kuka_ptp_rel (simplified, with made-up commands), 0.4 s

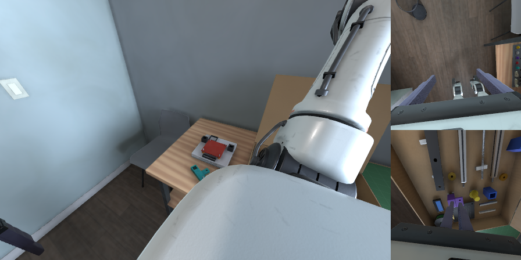R joints 12 137 -118 122 -59 11 -34, -155 -553 108, -32 -5 -95, -29 -95 14, 14. L joints 85 25 -79 92 -94 99 -115, 479 95 192, 0 0 -100, 0 -100 0, 128. Torso joints 403. Base. Head -60 34. Camera 114 -77 590, 41 -72 -57, -87 -50 0

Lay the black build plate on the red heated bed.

R: PTP_REL {A1 13.39, A2 -2.86, A3 -19.46, A4 -7.34, A5 -7.78, A6 -2.97, A7 -15.39}
